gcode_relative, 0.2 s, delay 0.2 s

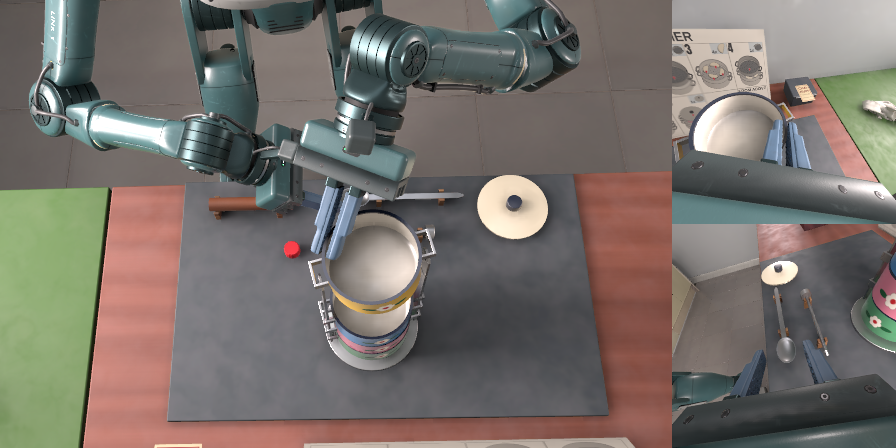R 401 35 67, 11 77 -63, 99 -14 -1, 52. L 575 9 298, 69 -42 -59, -55 -83 -5, 7. Base. Camera 841 1 1004, -38 3 -93, 15 99 -3

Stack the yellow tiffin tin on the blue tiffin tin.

T2 G91 G1 X0.1 Y2.1 Z-6.1 A0.0 B0.0 C0.0 S0.0
